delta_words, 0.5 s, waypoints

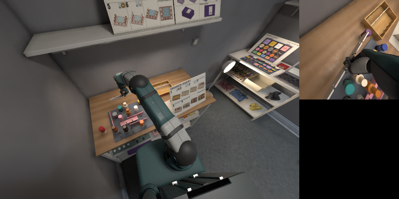R -270 740 597, -55 80 -25, 72 60 34, 0, tips 39 71 101, 20 42 117, 6 40 64. Base. Head -14 53. Camera 857, 0 80 60, 100 0 0

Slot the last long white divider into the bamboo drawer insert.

R right 108 up 11 away 37 tipnear 1 cw 1t494498504i500500500m500500500 B500500500 E501500
